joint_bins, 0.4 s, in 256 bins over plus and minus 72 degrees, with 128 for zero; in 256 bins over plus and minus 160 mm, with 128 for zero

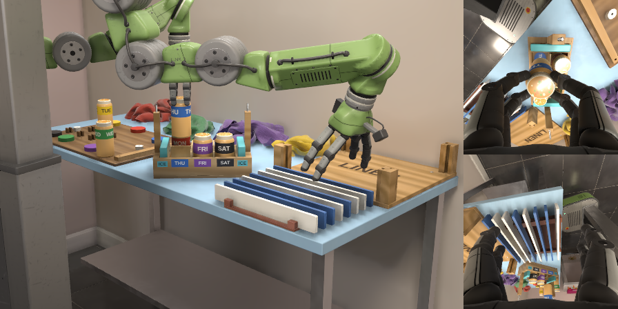R joints 70 15 67 17 129 153 -112, 289 -607 156, 11 33 -94, -95 31 0, 126, tips 18 -74 147, 18 74 147, -18 74 147, -18 -74 147. L joints -37 -9 87 40 109 160 2, 429 -64 221, 1 0 -100, 81 59 1, 30, tips 19 22 146, 18 -25 147, -18 -24 147, -18 24 147. Torso joints 764. Base. Camera -864 -1131 532, 79 55 -27, 57 -82 0

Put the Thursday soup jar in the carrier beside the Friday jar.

128 128 128 128 128 128 128 255 128 128 128 128 128 128 128 128 128 128 128 128 128 126 120 137 132 123 134 32 128 128 128 128 128 128 128 128 128 128 128 128 128 128 128 128
